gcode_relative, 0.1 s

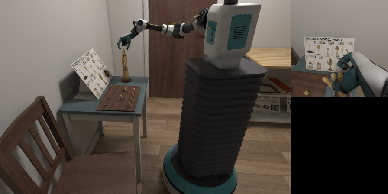R 519 -549 1012, 25 55 -79, 92 -40 1, 49, tips 15 15 124, 24 79 126, 6 79 125, -10 40 66, -21 39 60. Base. Camera 537 874 1366, -11 -86 -50, -99 14 -2

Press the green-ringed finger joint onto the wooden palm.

G91 G1 X-0.5 Y21.6 Z3.1 A0.2 B-0.1 C0.0 S48.8
